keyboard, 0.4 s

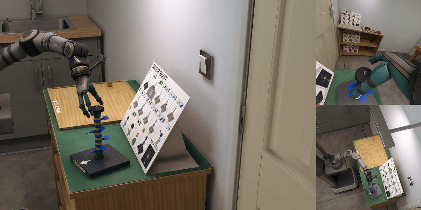R -206 548 1309, 48 87 -12, -25 0 -97, 81, tips 13 -10 103, 20 89 104, 5 91 105. Base. Camera 760, 0 38 93, 100 0 0

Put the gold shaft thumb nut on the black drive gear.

> a9 r17 w3 q2 j1 x16 thumb 0 13 1 index 0 -16 1 middle -1 -14 0
